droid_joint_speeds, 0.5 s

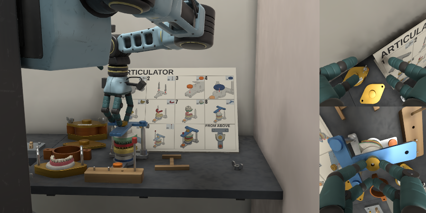R joints 74 -6 -97 81 75 -80 -108, 360 131 135, -1 4 -100, -96 -28 0, 20, tips 19 -18 130, 19 18 131, -19 6 126, -19 -6 126. L joints 81 78 -87 126 -130 68 -33, 512 320 270, 60 12 -79, 5 -99 -11, 49, tips 18 33 116, 19 -33 116, -19 -32 116, -19 32 116. Torso joints 844. Base. Camera -428 -743 398, 73 65 -19, 66 -75 -1

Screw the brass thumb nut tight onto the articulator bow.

[-0.11, 0.03, 0.13, -0.01, -0.22, -0.14, 2.04, 0.95, 0.000, 0.000, 0.000, 0.000, 0.000, 0.000, 0.000, 0.000, 0.000, 0.000, 0.000, 0.000, 0.00, 0.00, 0.00, 0.00, 0.00, 0.00, 0.00, 0.56, 0.000, 0.000, 0.000, 0.000, 0.000, 0.000, 0.000, 0.000, 0.000, 0.000, 0.000, 0.000, -0.002, 0.000, 0.000, 0.000]
